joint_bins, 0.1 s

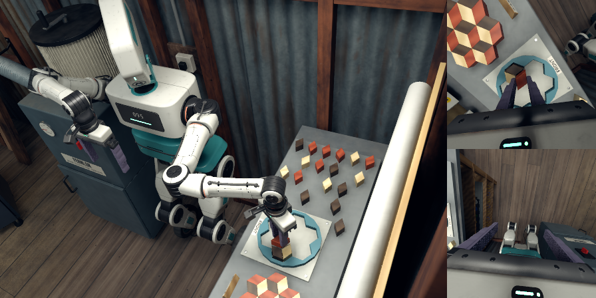R joints 134 3 -95 77 -47 97 -106, 370 42 1174, 0 0 -100, 0 -100 0, 128. L joints 91 10 84 94 -92 -96 46, 297 609 951, 0 0 -100, -50 -86 0, 30. Torso joints 344. Base. Camera 877 923 2073, -55 -43 -71, -47 87 -16

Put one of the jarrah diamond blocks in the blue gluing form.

128 128 128 128 128 128 128 255 126 128 130 127 130 130 129 41 128 128 128 128
